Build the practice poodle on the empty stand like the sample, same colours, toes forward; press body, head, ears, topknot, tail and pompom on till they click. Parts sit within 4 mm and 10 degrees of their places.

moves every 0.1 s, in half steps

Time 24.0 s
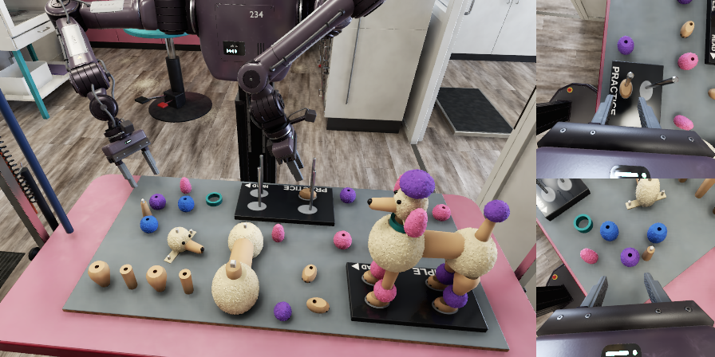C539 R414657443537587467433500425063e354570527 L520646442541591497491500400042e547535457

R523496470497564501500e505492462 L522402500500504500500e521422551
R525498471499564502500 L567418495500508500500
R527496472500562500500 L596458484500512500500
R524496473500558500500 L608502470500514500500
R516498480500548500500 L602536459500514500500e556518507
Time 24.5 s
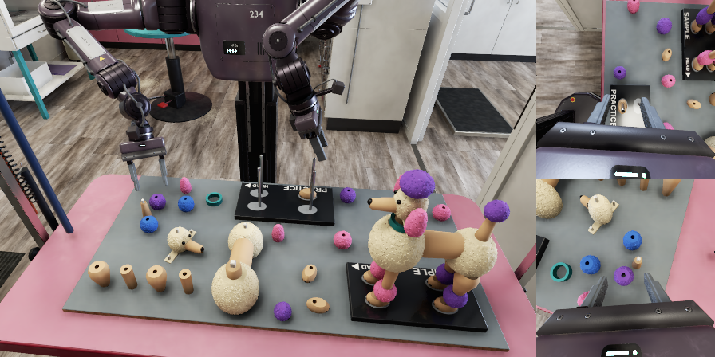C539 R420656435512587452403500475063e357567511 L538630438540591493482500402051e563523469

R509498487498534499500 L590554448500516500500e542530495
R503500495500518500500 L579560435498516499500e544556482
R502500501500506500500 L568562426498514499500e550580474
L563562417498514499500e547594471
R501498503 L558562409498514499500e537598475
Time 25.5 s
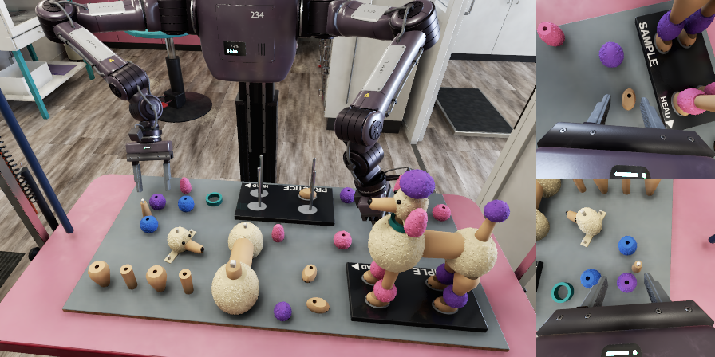C539 R422656433504587450400500492063e359567505 L571660397537591484458501409051e581559462

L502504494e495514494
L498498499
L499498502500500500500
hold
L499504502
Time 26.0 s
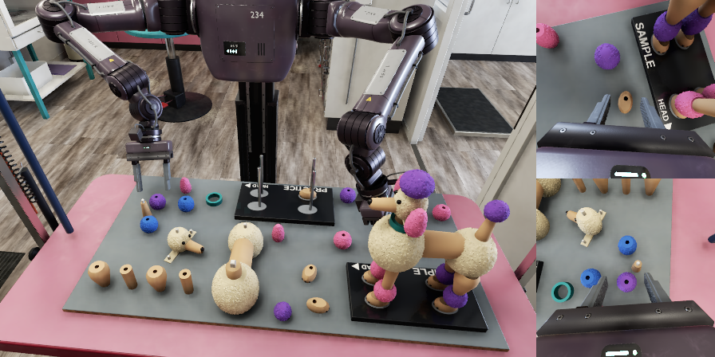C539 R422656433504587450400500492063e359567505 L571661396537591483458500409051e581561461

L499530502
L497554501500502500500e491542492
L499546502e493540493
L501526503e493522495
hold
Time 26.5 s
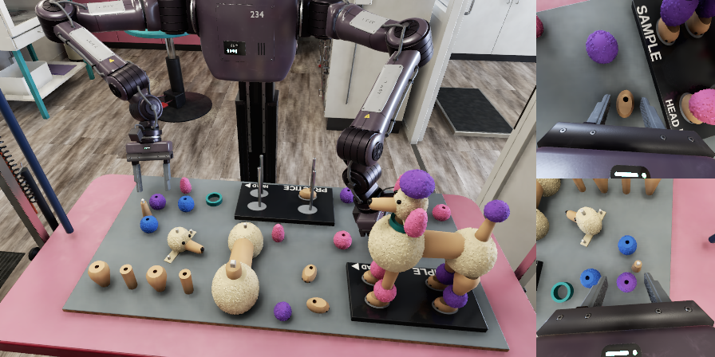C539 R422657433504587450400500492063e359566505 L571671396537591483457501410051e580568460

hold
L501498503
L501500503500500500464
hold
hold
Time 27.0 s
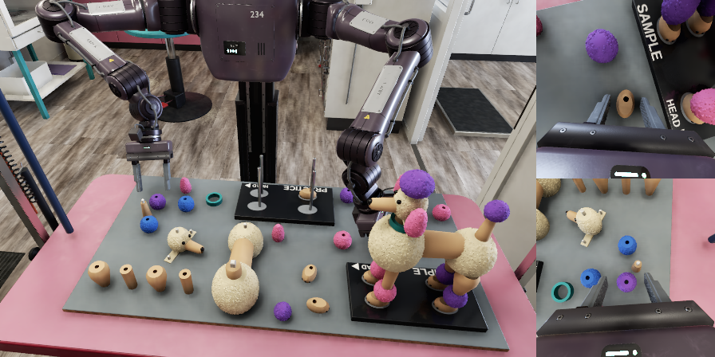C539 R422656433504587450400500492063e359566505 L571671396537591483457501410045e580568460

hold
hold
hold
hold
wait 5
L498466503
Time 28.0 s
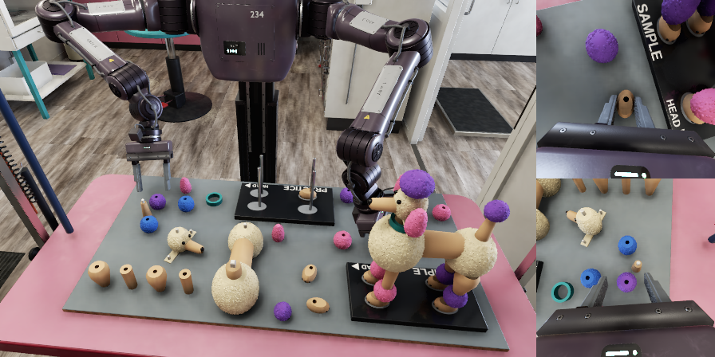C539 R422656433504587450400500492063e359566505 L571671396537591483457501410029e580568460

L494434505
L469418517500496500500
L440414534500492500500e485460494
L420414542500490500500e465440488
L409418547500488500500e443420485
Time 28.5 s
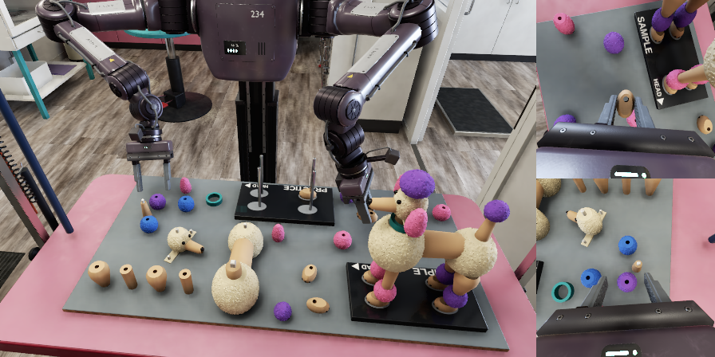C539 R422656433504587450400500492063e359566505 L557648403538591484462499407029e579556461

L407424550501488498500e426410488
L406424552501488498500e416406495
L406426552502486501500e409408505
L405432553502486501500e401412517
L401442555500488500500e397428519
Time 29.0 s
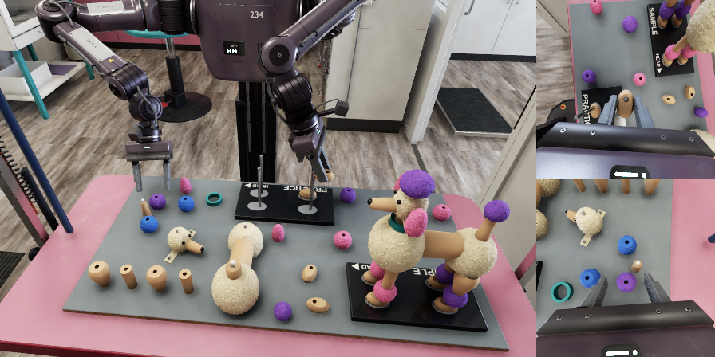C539 R421656433504587450400500492063e359567505 L530628417540591489473500404029e557530462

L395454556501486498500e400448518
L391472559502486501500e398466517
L389490559502486501500e398480517
L390508560502486501500e400498511
L398522556500486500500e412520500
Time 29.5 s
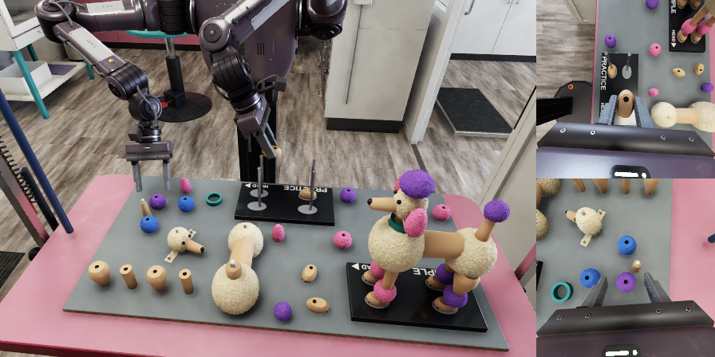C539 R421656433504587450400500492063e359566505 L499625433541591495487500401029e530521467

L420528545499490502500e434530493
L447530531501494503500
L475518515
L497506505500498500500
hold
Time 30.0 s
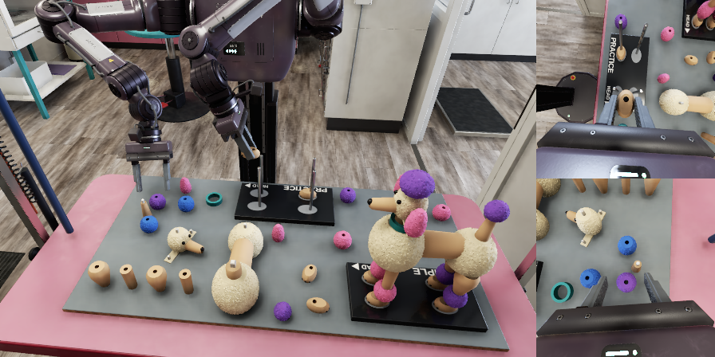C539 R422656433504587450400500492063e359566504 L489630438541591497492500400029e519526466

hold
hold
hold
hold
L504498501
hold
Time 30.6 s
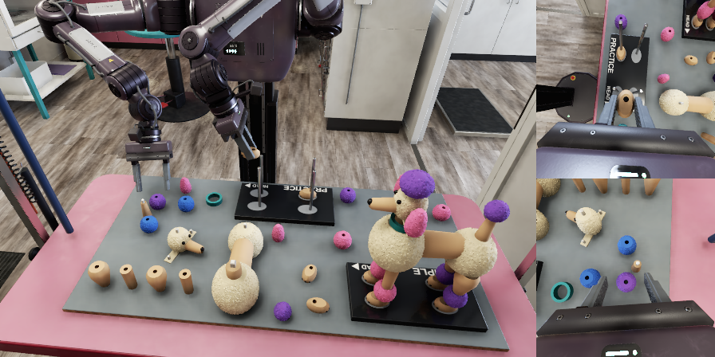C539 R421656433504587450400500492063e359567505 L489630438541591497491500400029e519526466

hold
hold
L511502515
L521504526
L522504528500502500500
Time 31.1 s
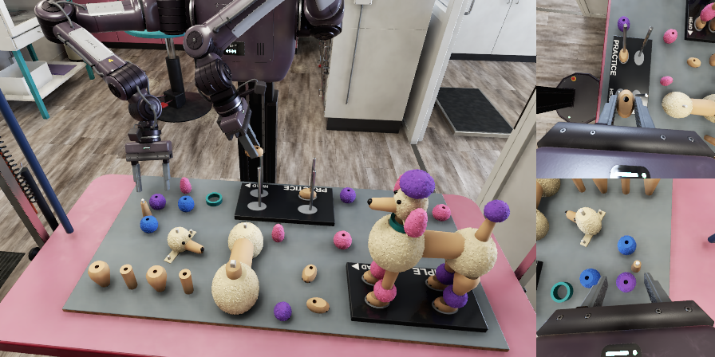C539 R421656433504587450400500492063e359567505 L492630442541591496491500400029e522526466

L518506523
L513508514
L507508507
L504512505
L502516504
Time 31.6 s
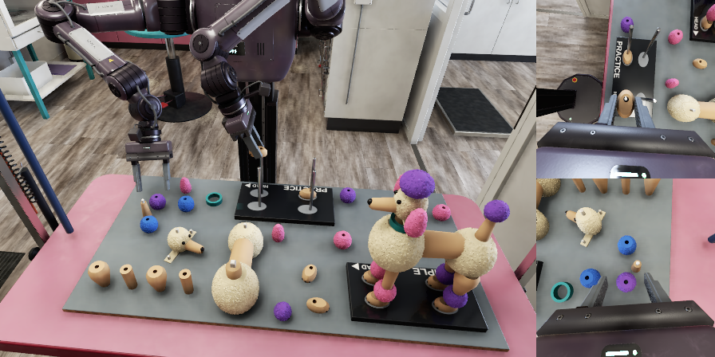C539 R421656433504587450400500492063e359567505 L494633444541591497491501400029e524526465

L503524502
L503534502
L503554502
R503502502 L502572501e479542481
R502522504 L502578501e476546481
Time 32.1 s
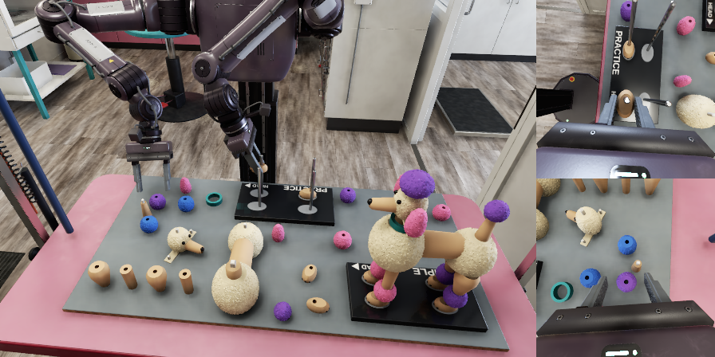C539 R422657433504587450400500492063e359567505 L494648444542591497491501400029e521534461

R502542504 L501576503
R502550501 L501578503e488568475
R503550502 L503574502499500502500e495570475
R503536502 L503552502e500554483
R501520503 L501526503e501532491
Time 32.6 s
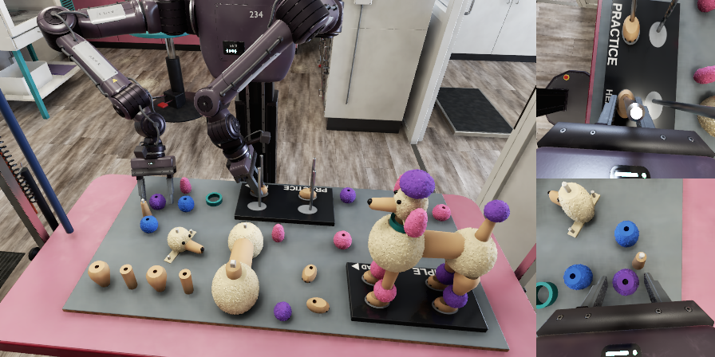C539 R422670433504587450400500492063e361571501 L494667444541591497491500400029e518550455

R502508504 L502510504
hold
hold
R502498501500500500464 L503498502500500500512
hold
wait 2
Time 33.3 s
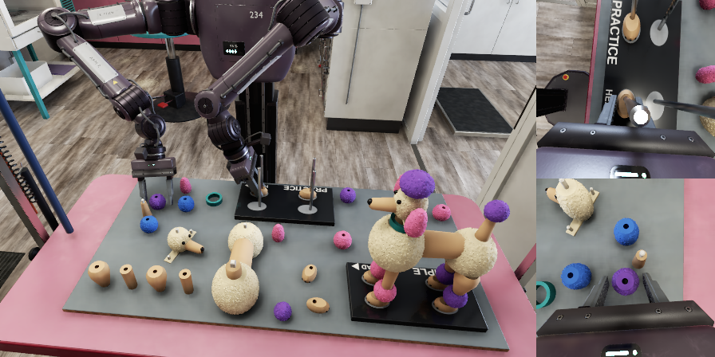C539 R422671433504587450400500492052e361572501 L494667444541591496491500400038e518552455

hold
hold
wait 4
R503496502
hold
hold
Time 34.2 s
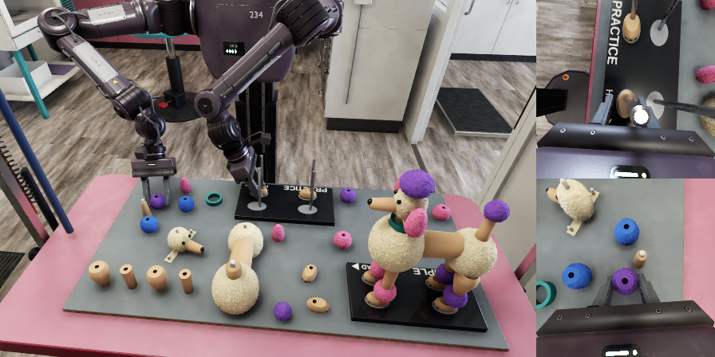C539 R422670433504587450400500492041e361571501 L494667444541591496491500400041e518552455

hold
L489470502
L475440505
L467420506
L464410507e486446524
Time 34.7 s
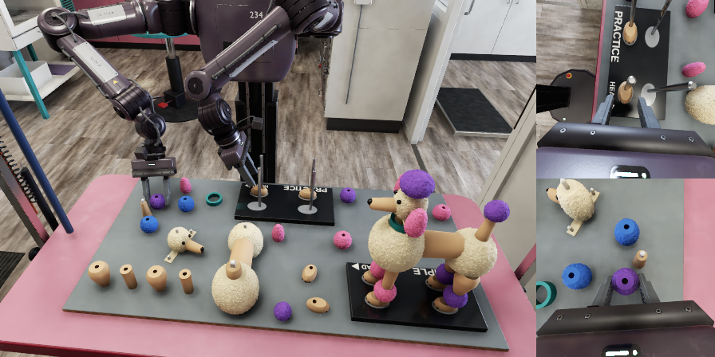C539 R422670433504587450400500492041e361571501 L488653445541591496491500400041e517546457

L470398501500506500500e482424541
R503494502e504494491 L487390494500516500510e494418544
R503468502 L528400478501534498500e531422536
R512440501500498500500 L566422458501550498500e561430528
R545424502502486501500 L580458444499560497500e570448519
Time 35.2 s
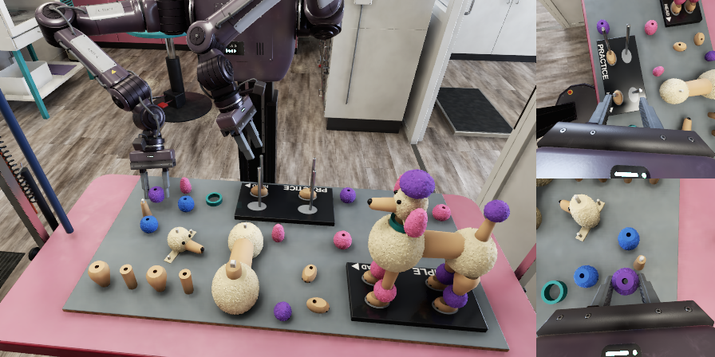C539 R424661433506587450401501489041e360568502 L493628438539591484461500408051e523524467

R583420504501472503500 L580488437498564499500e567468512
R604428504499464502500 L575510430498566499500e568484503
R614436504500460500500 L569522429498566499500e582510487
R618440506500458500500 L560530427497566498500e601538470
R619440507500458500500 L554538423497566498500e612560468
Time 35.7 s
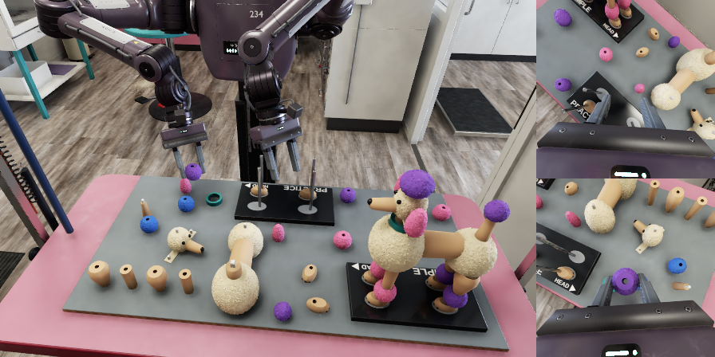C539 R453643434522587455411499454041e369559488 L511633417522590462414500450051e547523465

R621438508500458500500 L545544417497566501500e616578473
R620438510500458500500 L539550412497566501500e615594482
R618440509501458498500 L531558410496566499500e597604487
R618442509501458498500 L523566407496566499500e579612491
R618452509500458500500 L517568402497566501500e553608493
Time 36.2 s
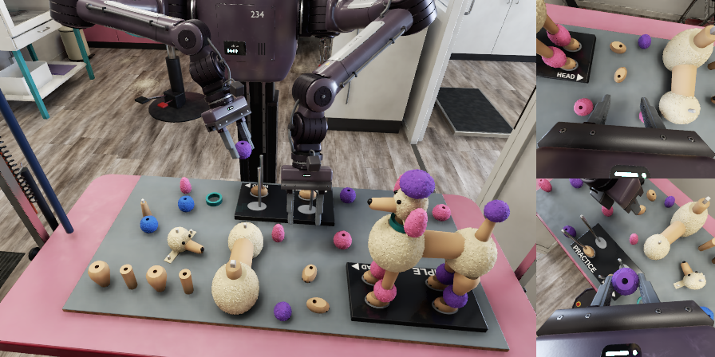C539 R487626436538587469437500423041e388549474 L520650391496589455401500511051e575548461

R622466509500456500500 L516568404497564501500e527600492
R622492509499456497500 L511554425496552502500e505578489
R617516510499456497500 L506538449496538502500
R594524509498464499500 L498518474497520501500
R565520508498476499500
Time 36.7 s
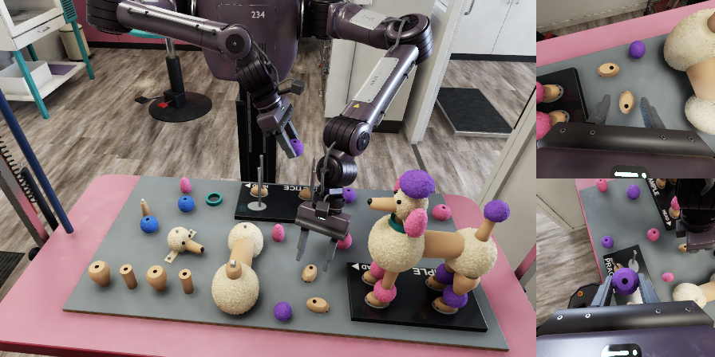C539 R518628438547587485471500404041e412549463 L523661376479588458411501545051e578564459

R531510507498488499500 L495496504
hold
hold
hold
hold
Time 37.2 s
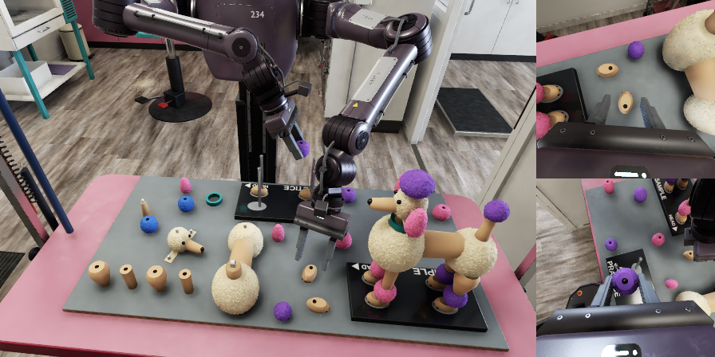C539 R520629438548587486474499404041e416550462 L523661376479588458411501545051e578564459

hold
R496498502 L496498502
R493498503 L495498504
hold
hold
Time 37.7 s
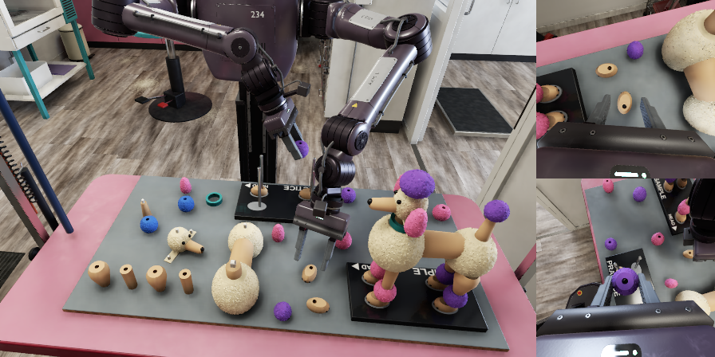C539 R520629438548587486473499404041e415550462 L522661376479588458411501545051e578564459

hold
R511500505
R523502509
R529504511
R531502512
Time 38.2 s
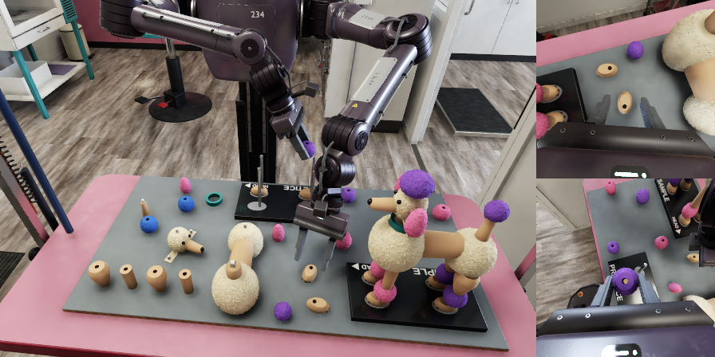C539 R525630439547587486473499404041e420551461 L523661376479588458411501545051e578564459

R528502509
R523504509
R514504507
R505504503
R501510503
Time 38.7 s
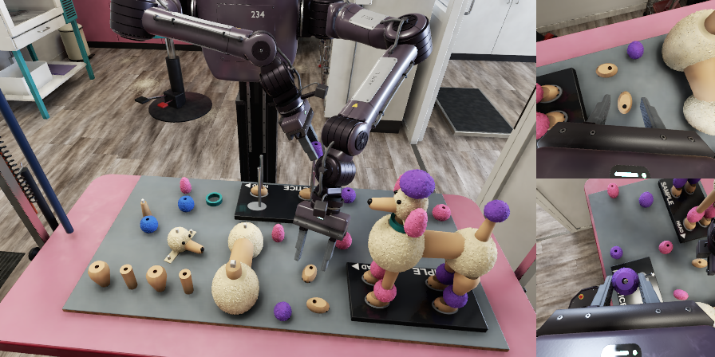C539 R530631440548587486473499404041e425552461 L523661376479588458411501545051e577564459

R498516503
R496524502
R497534501
R499546502
R498556503
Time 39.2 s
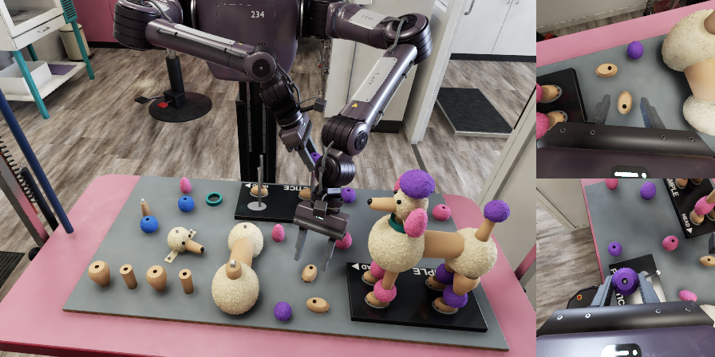C539 R530641440548587486473499404041e426556460 L522661376479588458411501545051e577564459

R498562503
R499564502 L499504502
R499562502 L499528502500502500500
R498560503 L497552501
R498544503 L498544499
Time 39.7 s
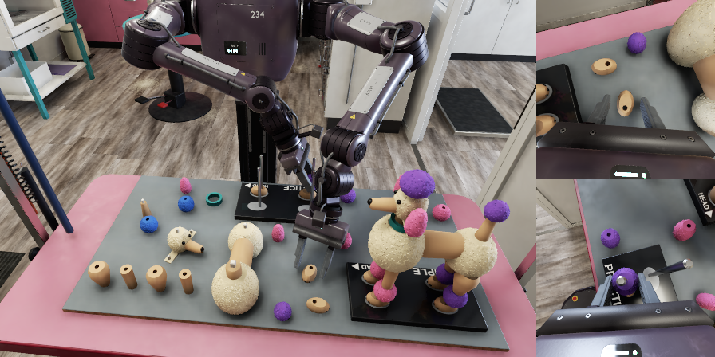C539 R530659440548587487473500404041e429567459 L523669376479588458411500546051e576568458

R499524502 L499522502
R498508503 L498506503
R498500503
hold
R499498502501500498512 L499498502500500500464
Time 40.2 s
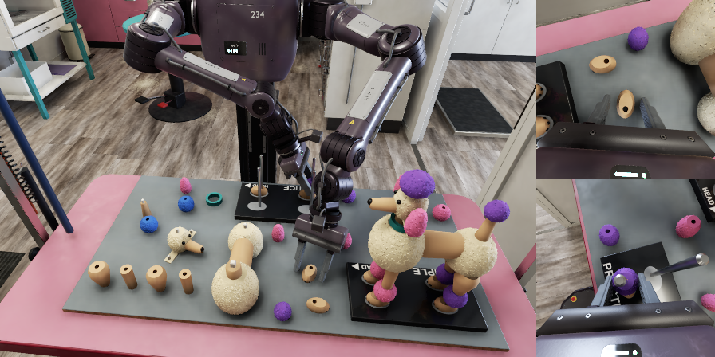C539 R530661440548587486473499404041e429569459 L522671375479588458411500546051e575570457

hold
R498498503500500500500
R498498503
hold
hold
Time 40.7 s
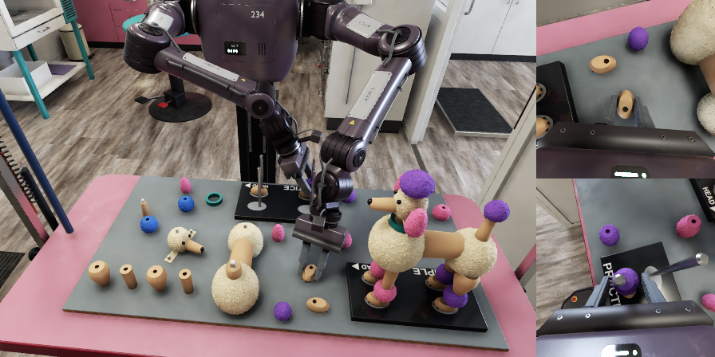C539 R530661440548587487473500404053e429569459 L522671375479588458411500546029e575570457

hold
hold
R484472506
R468444507500500500509e464460502
R451422493e449446506
R442410475500502500500e440442512
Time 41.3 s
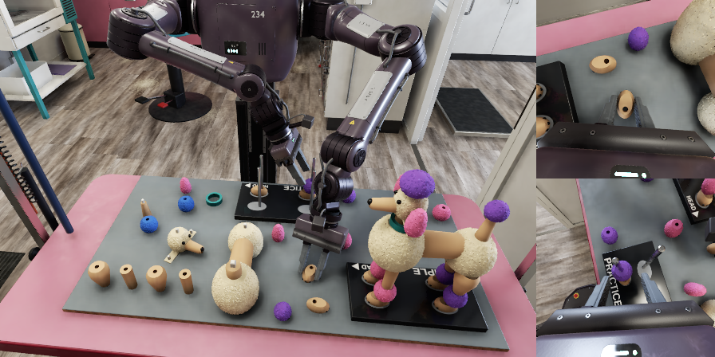C539 R522648439548587486473500404058e422561459 L522671375479588458411500546029e575570457

R436410456
R429418444500504500500 L501492503
R424432435500504500500 L501472503
R417444430501504498500 L495446507500502500500
R412462427499506497500 L482428529500518500500
